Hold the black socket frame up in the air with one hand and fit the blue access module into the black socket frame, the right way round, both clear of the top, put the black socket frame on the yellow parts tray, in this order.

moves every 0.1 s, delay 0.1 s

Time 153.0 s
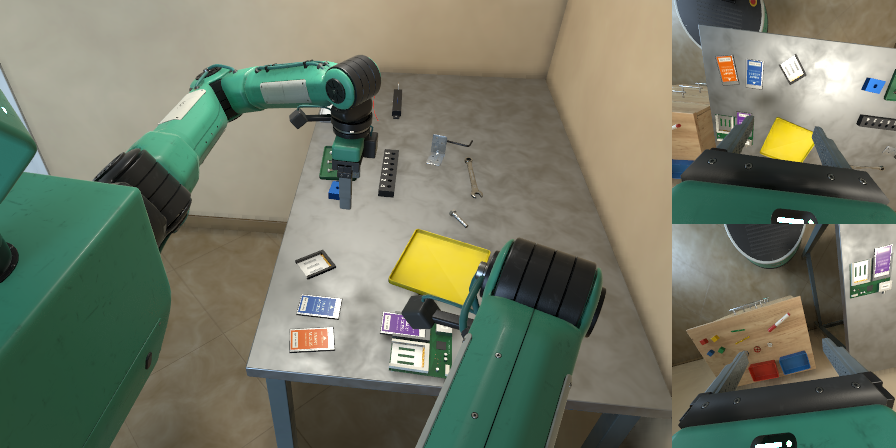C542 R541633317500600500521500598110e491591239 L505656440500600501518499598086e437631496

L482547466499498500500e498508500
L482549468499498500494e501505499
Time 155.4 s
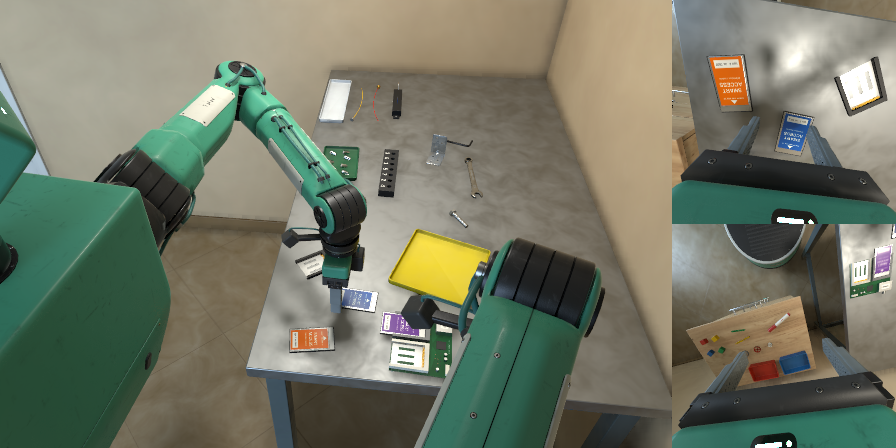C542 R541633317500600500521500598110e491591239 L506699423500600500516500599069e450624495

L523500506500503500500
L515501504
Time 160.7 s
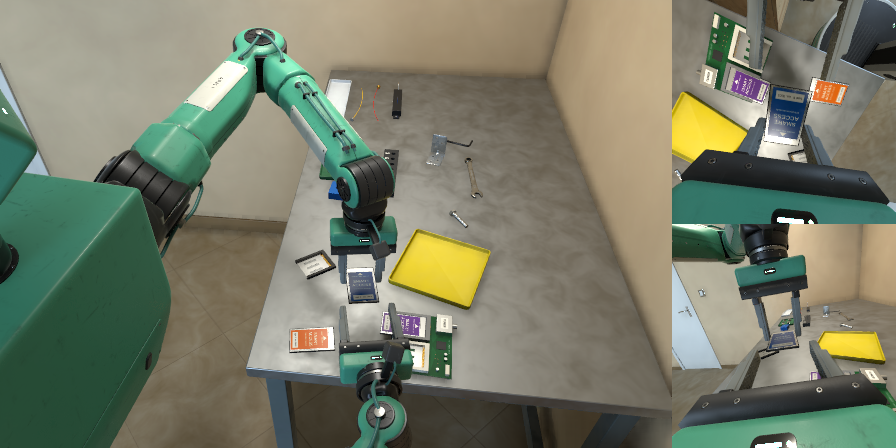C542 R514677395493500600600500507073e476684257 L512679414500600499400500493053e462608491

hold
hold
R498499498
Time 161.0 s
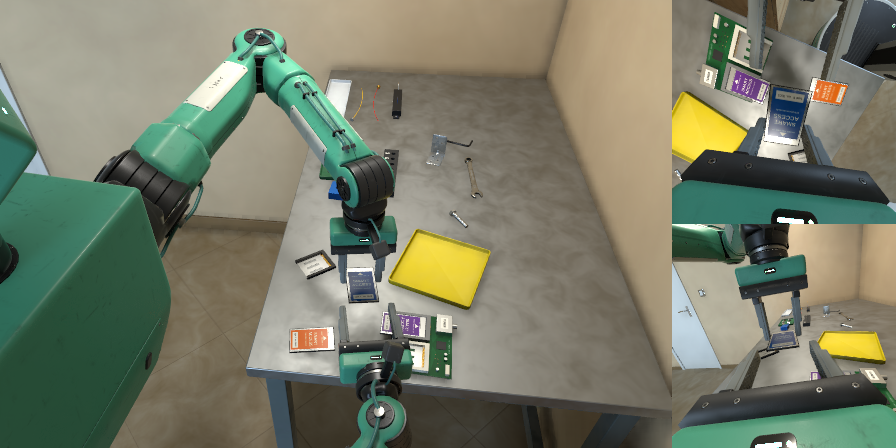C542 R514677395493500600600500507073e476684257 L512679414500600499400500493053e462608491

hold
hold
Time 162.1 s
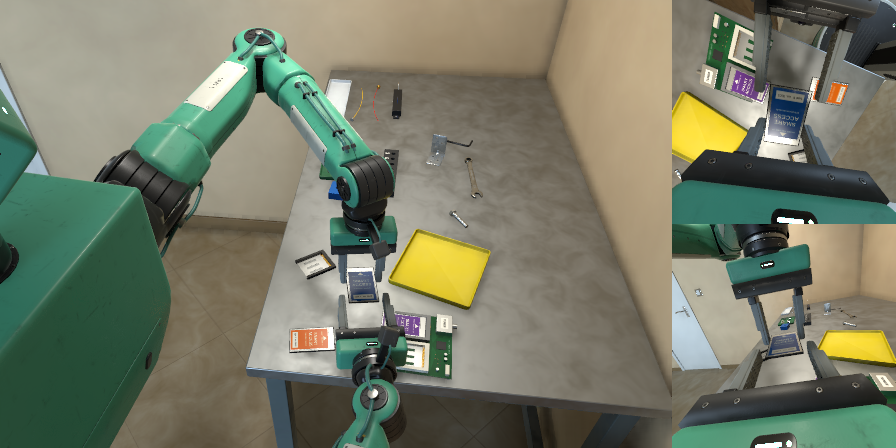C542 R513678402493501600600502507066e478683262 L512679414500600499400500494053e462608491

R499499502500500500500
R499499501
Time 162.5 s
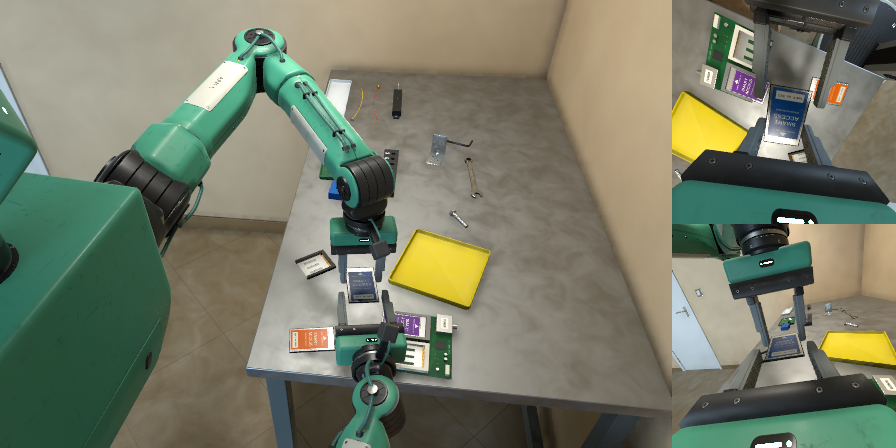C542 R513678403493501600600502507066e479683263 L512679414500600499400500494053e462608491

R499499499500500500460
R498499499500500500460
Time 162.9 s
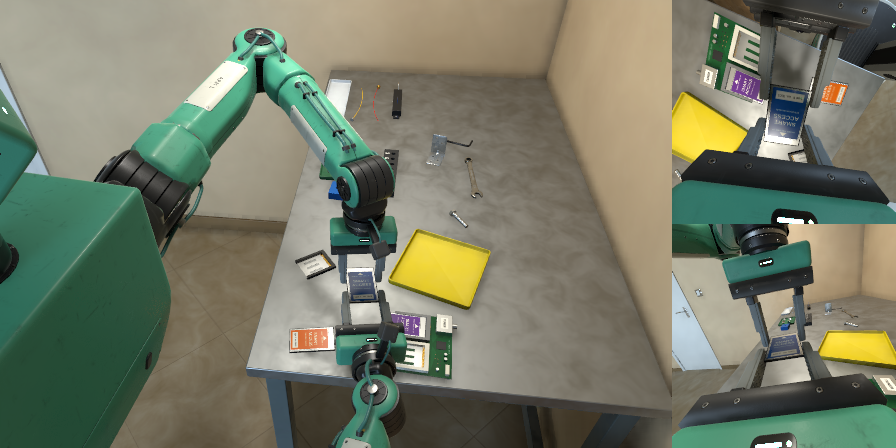C542 R513678403493501600600503507053e479683263 L512679414500600499400499494053e462608491

R499498499500500500490
hold
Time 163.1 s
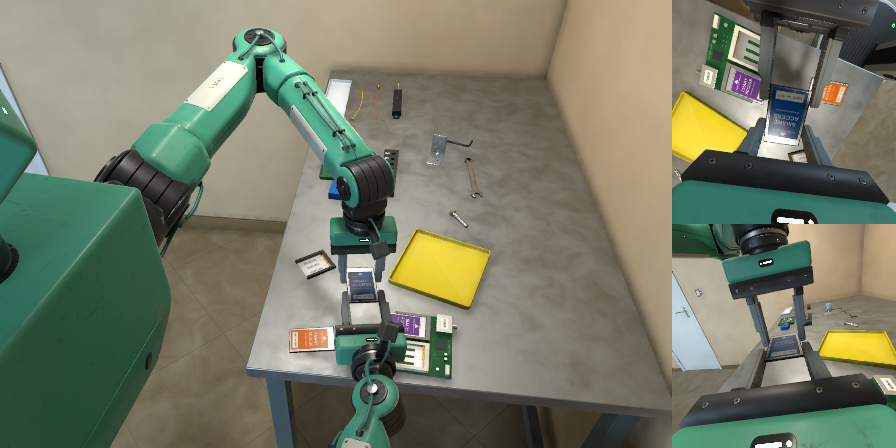C542 R513678403493502600600503507053e479682263 L512679414500600499400500494053e462608491

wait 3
L499499500500499500523
hold
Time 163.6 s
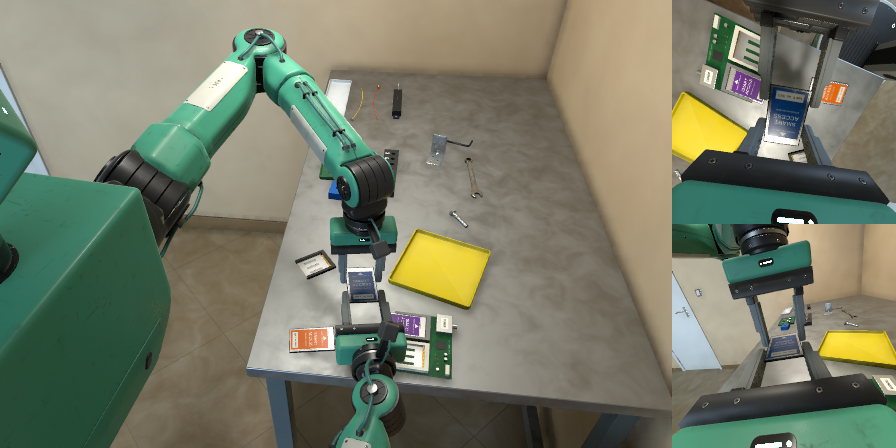C542 R513678403493502600600503507053e479682263 L512679414499600499400499493061e462609491

hold
hold
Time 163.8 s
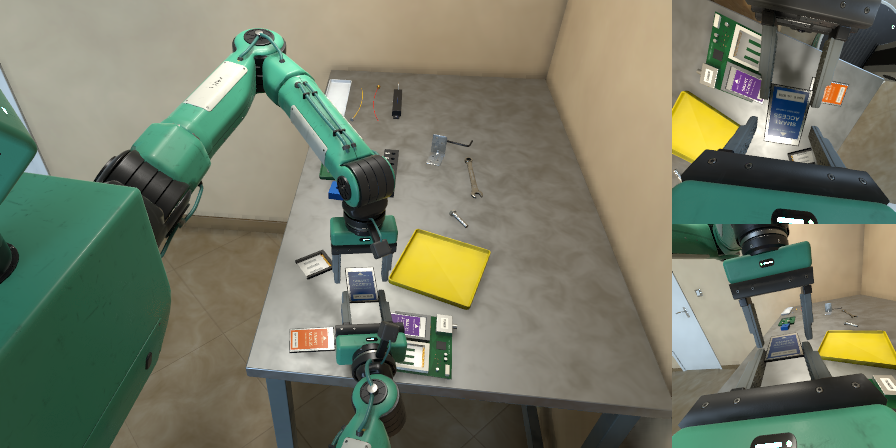C542 R513678403493502600600503507053e479682263 L512679414499600499400499493076e461609491

L498496504501502499500
L496492513501504499500
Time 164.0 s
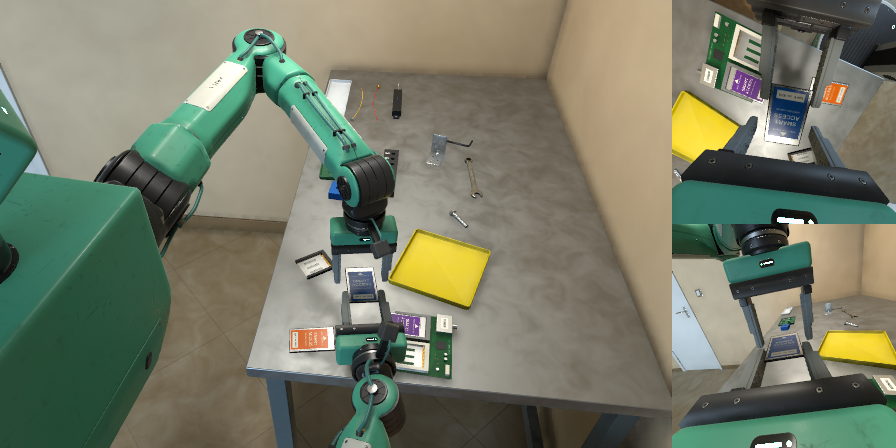C542 R513678403493502600600503507053e479682263 L512679414500600499400499493076e461609491

L492489524500510500500
L487490534500519500500
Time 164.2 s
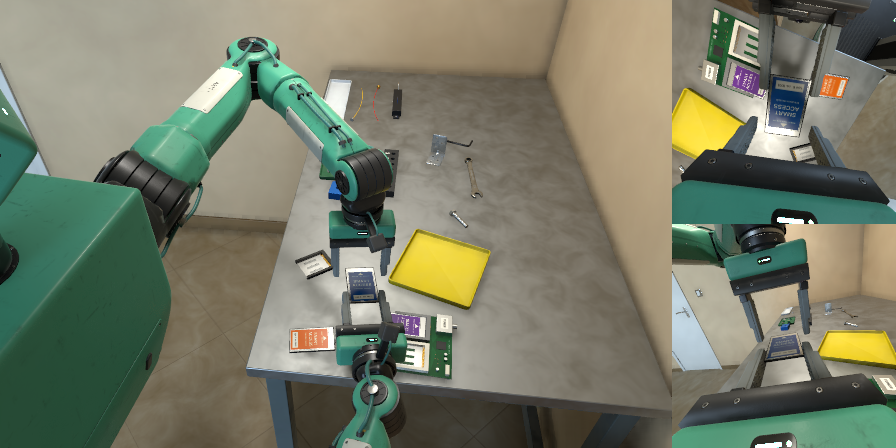C542 R513678403493502600600503507053e479682263 L511676420500600499400500500076e454620494

L484494538500525499500
L482499536501527499500e457561497
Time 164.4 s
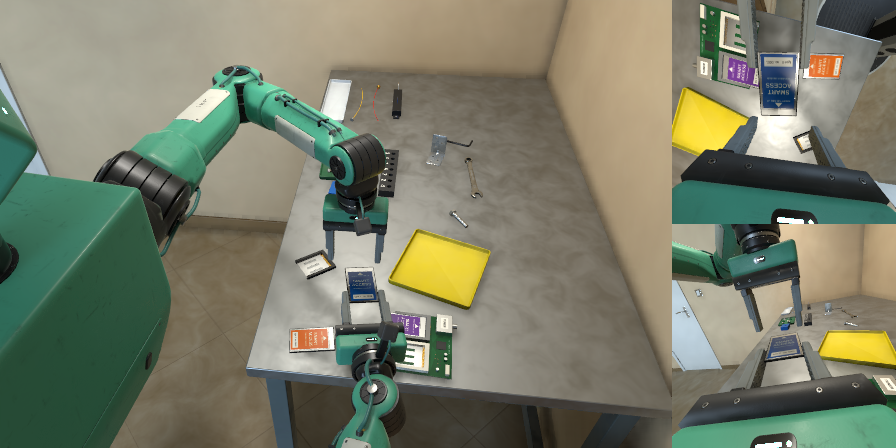C542 R513678403493502600600503507053e479682263 L507675428500600499402500518076e443638494

R499499499 L481503533502528499500e459535497
L481507531502528500500e459518499
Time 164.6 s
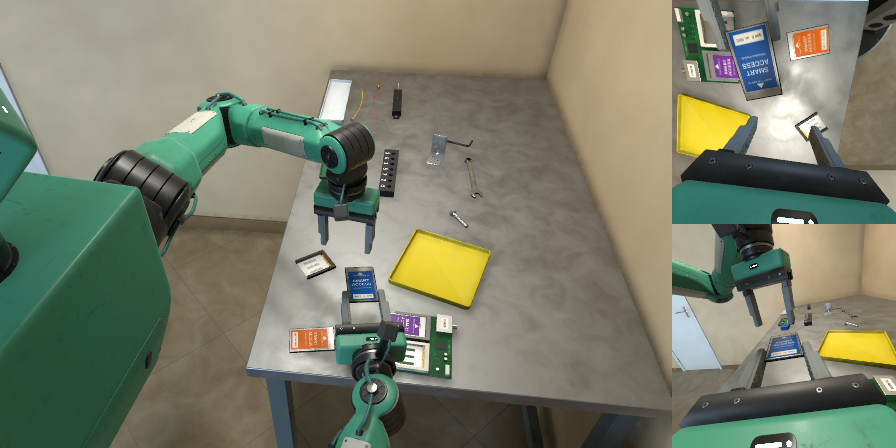C542 R513678403493502600600503507053e479682263 L503676435500600499408501538076e434647493

L481511530501528500500e459513497
L482516529501527499500e459514494
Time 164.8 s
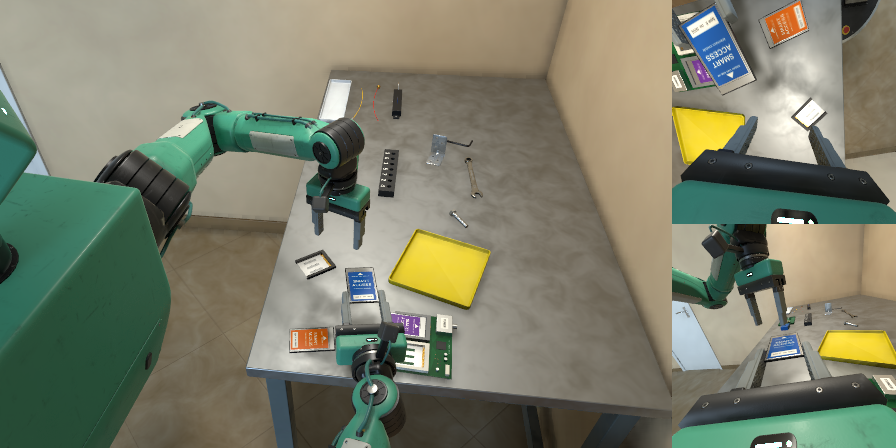C542 R513678403493502600600503507053e479682263 L499678442500600499417500556076e425650492

L483523526501527499500
R499499499 L483532523501526499500
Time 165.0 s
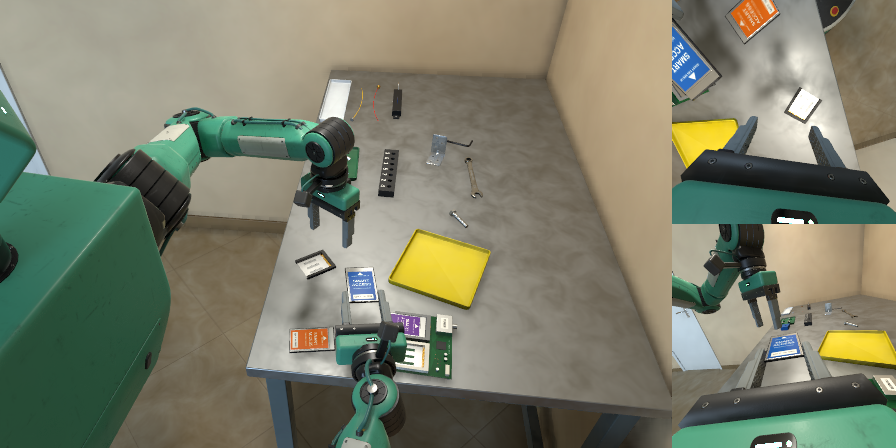C542 R512678403493502600600503507053e479682263 L496683448500600499430501572076e416654490

L487535517501521500500
L491532510501513500500e480510492
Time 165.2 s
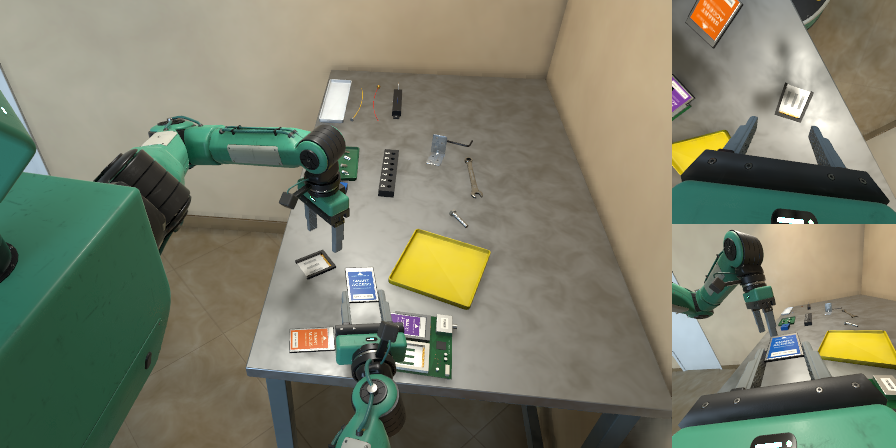C542 R513678403493502600600503507053e479682263 L493691452500600500443500582076e409656488

L495526504501507500500e488509494
L497518500
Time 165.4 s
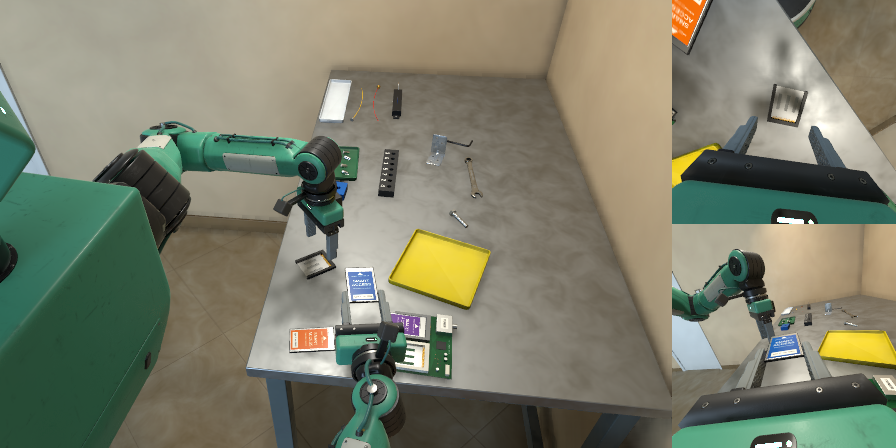C542 R513678403493502600600503507053e479682263 L491698453500600500448500586076e406659486

L499510499
L499503499
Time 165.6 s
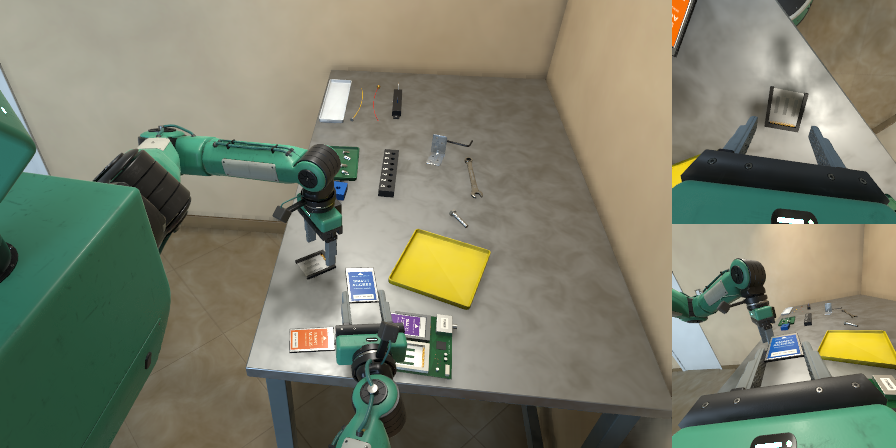C542 R513678403493502600600503507053e479682263 L491700453500600500449500586076e405659486

L499499499500500499500
hold
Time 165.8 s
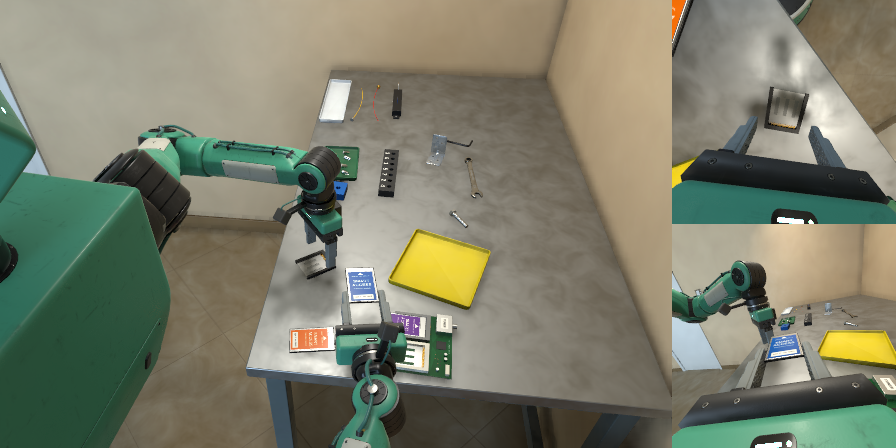C542 R513678403493502600600503507053e479682263 L491700453500600500449500586076e405659486

hold
L500505499500501500500
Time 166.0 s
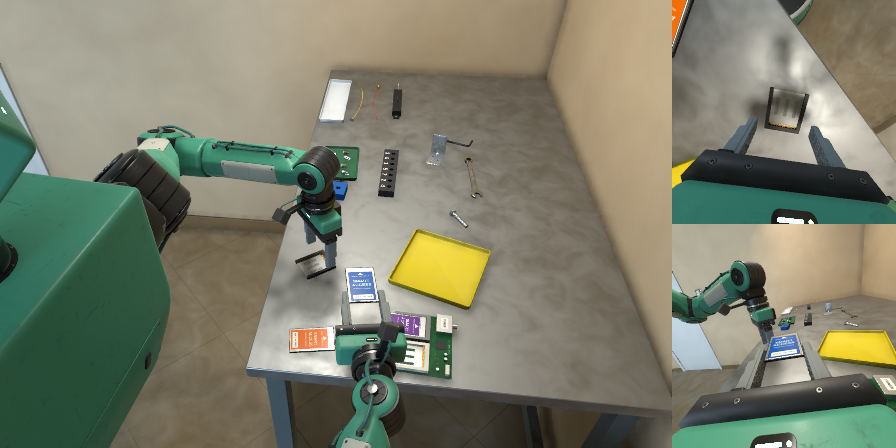C542 R513678403493502600600503507053e479682263 L491700453500600500449500586076e405659486

L500511499
L499513500500501500500
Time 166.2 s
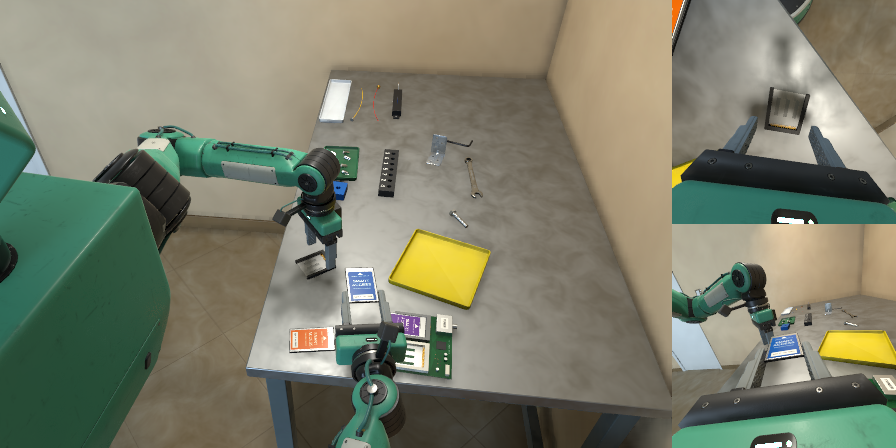C542 R513678403493502600600503507053e479682263 L492702453500600500449500586076e405659486

L499511500
L499509499
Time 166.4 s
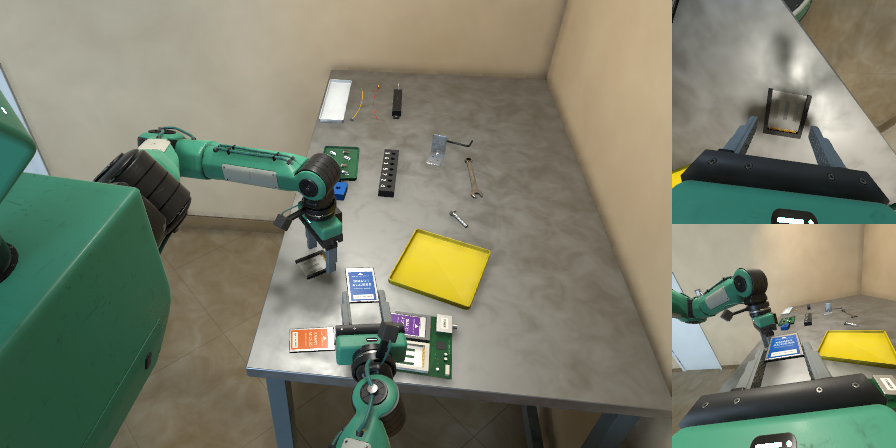C542 R513678403493502600600503507053e479682263 L492706453500600500450500587076e404660486

L499505499
L499503499
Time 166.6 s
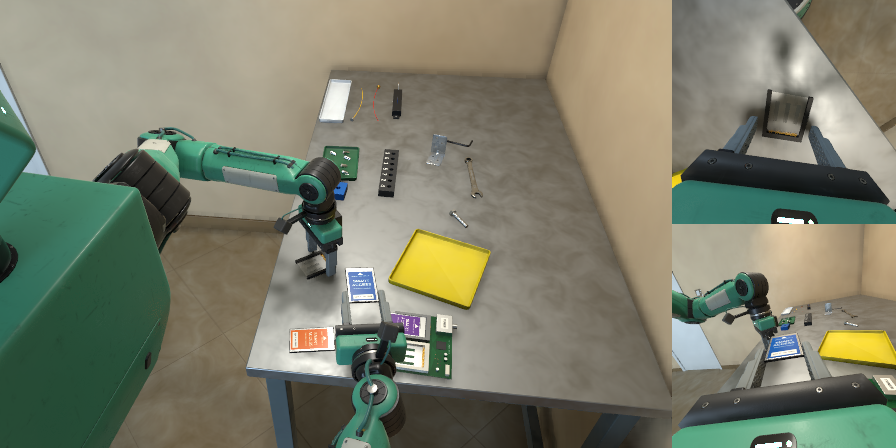C542 R513678403493502600600503507053e479682263 L492707453500600500450500587076e404660485

hold
hold
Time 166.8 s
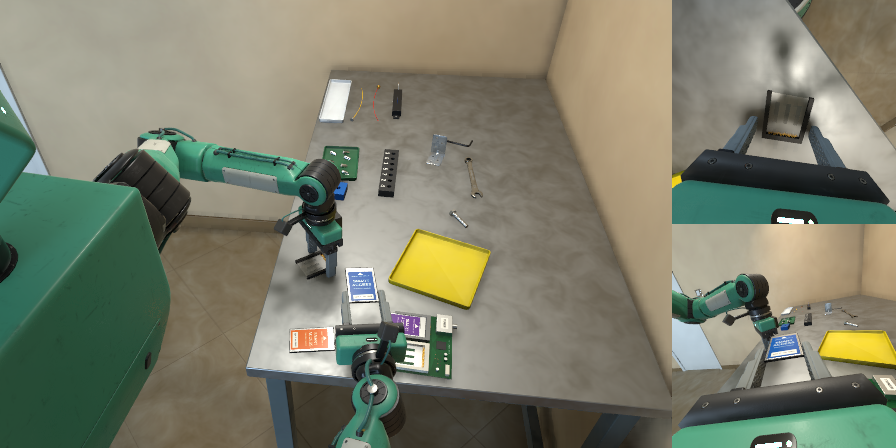C542 R513678403493502600600503507053e479682263 L492708453500600500450500587076e404660485

L499500499500500500460
L499500499500500500460
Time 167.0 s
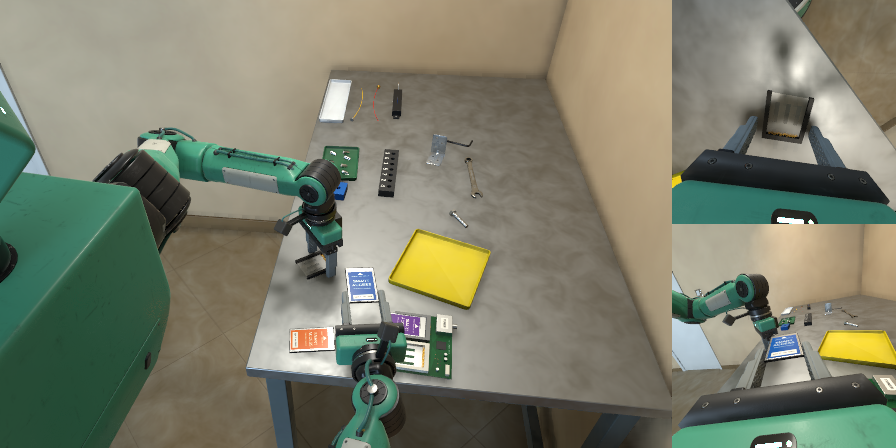C542 R513678403493502600600503507053e479682263 L492708453500600501450499587070e404660486

L499500499499500500460
L499500499499500499490
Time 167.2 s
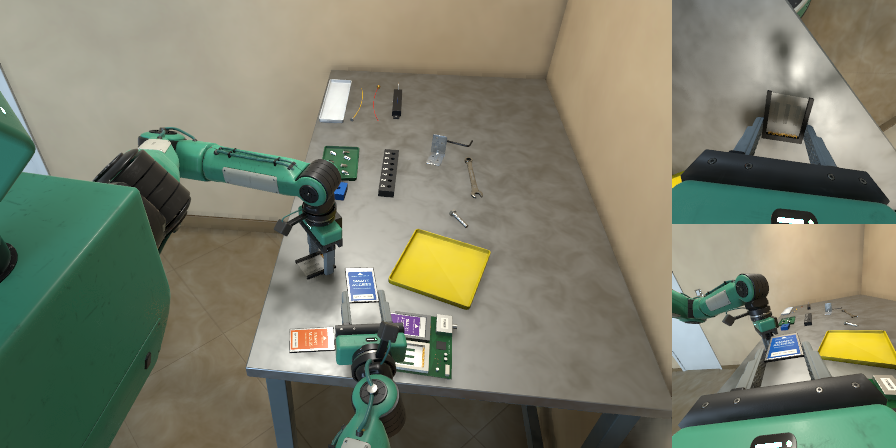C542 R513678403493502600600503507053e479682263 L492708453500600501450499587059e405660486

L499501499500500499490
L499501499500500500490
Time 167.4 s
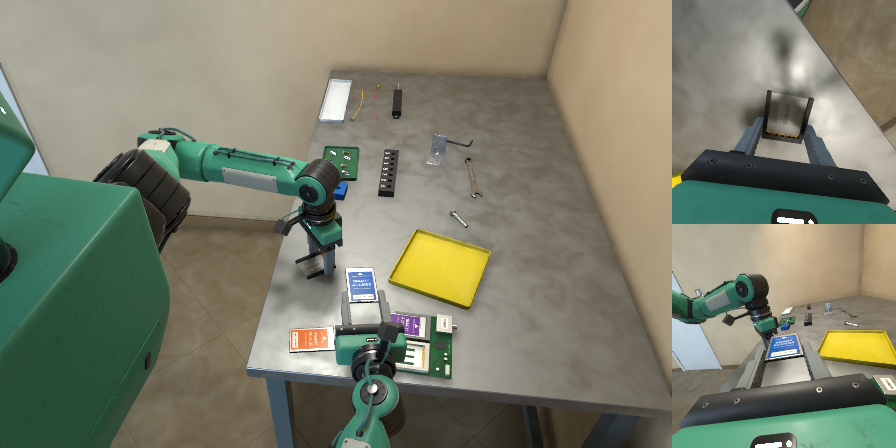C542 R513678403493502600600503507053e479682263 L492708453500600501450499587059e404660485

hold
hold
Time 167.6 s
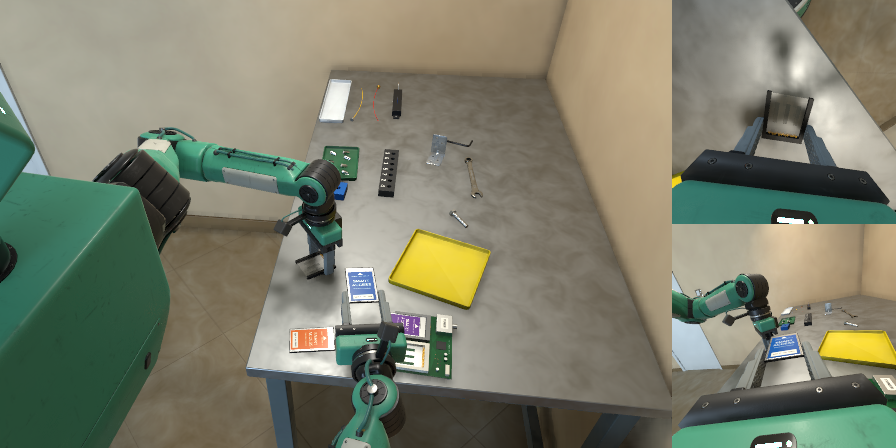C542 R513678403493502600600503507053e479682263 L492708453500600501450499587059e404660486

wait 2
L500488500499499500500
L502475499499496500500
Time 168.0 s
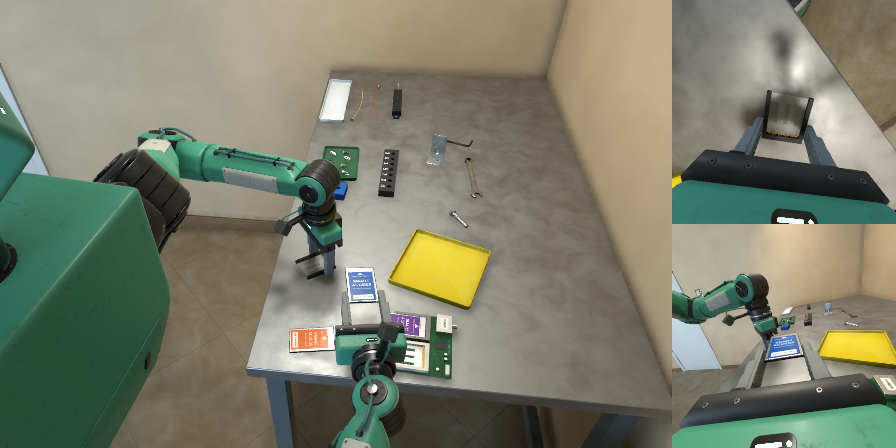C542 R513678403493502600600503507053e479683263 L492706453500600500449500586059e405660486

L507461497500487500500
L512455496500477501500e527495508
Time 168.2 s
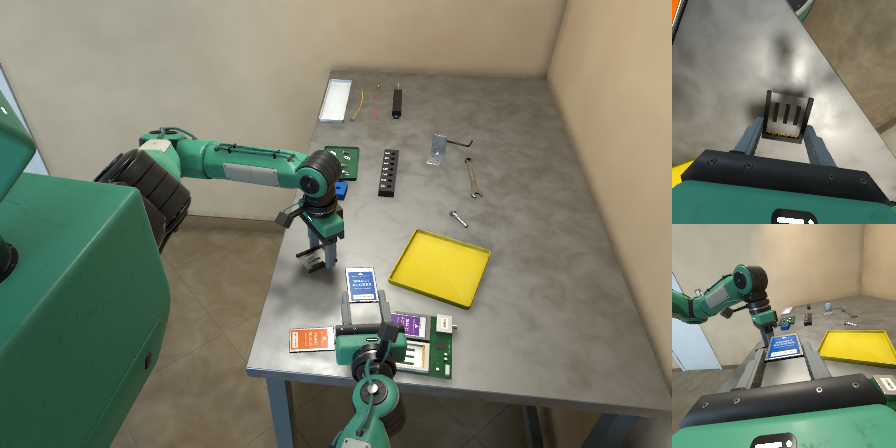C542 R513678403493502600600503507053e479682263 L493701453500600500445500584059e405660486

L515461495500472501500e531483512
L516470493500469501500e530476514
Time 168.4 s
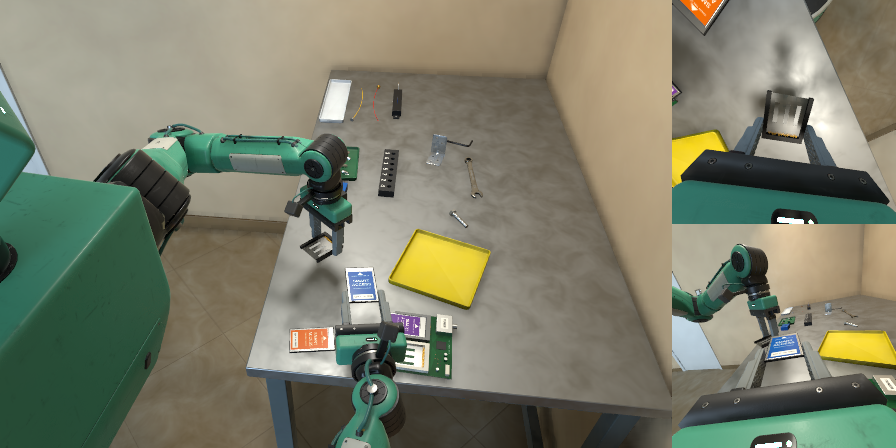C542 R513678403493502600600503507053e479682263 L497689452500600500426500568059e414657489

L517478492500469500500e528480511
L517483490499469500500e527486507
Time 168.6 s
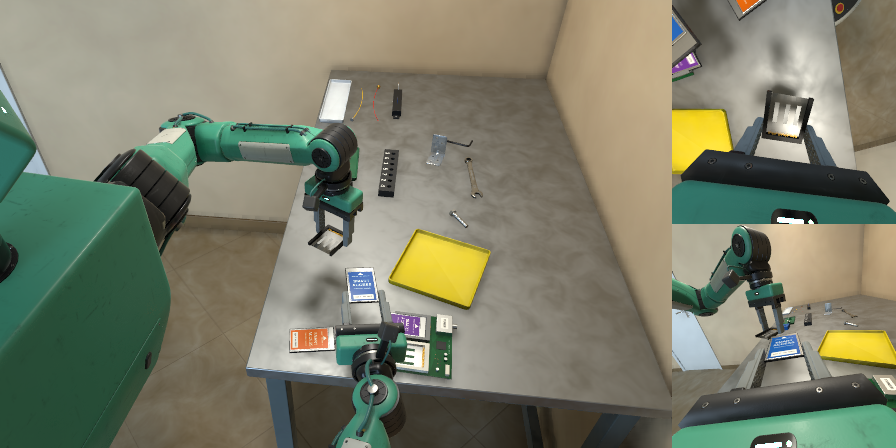C542 R513678403493502600600503507053e479682263 L500685450500600500415500553059e417654490

L517487487499469500500
L517489485500469500500
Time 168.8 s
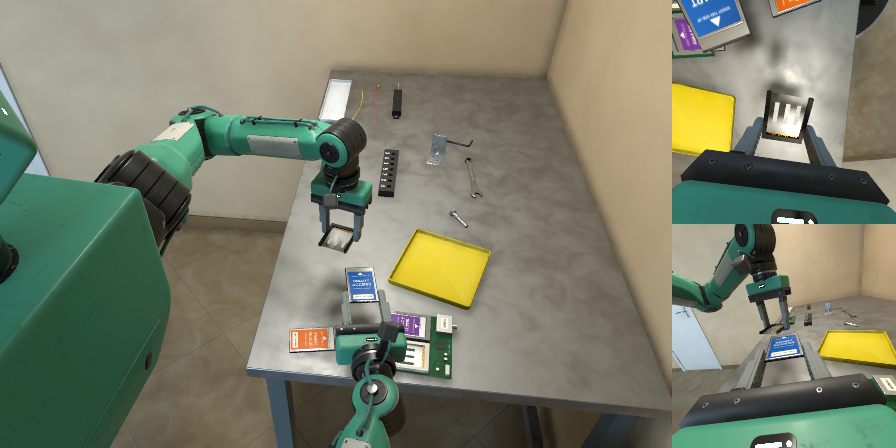C542 R513678403493502600600503507053e479682263 L505682448500600499404500527059e426650493

L514492483500474500500
L511494482499479500500
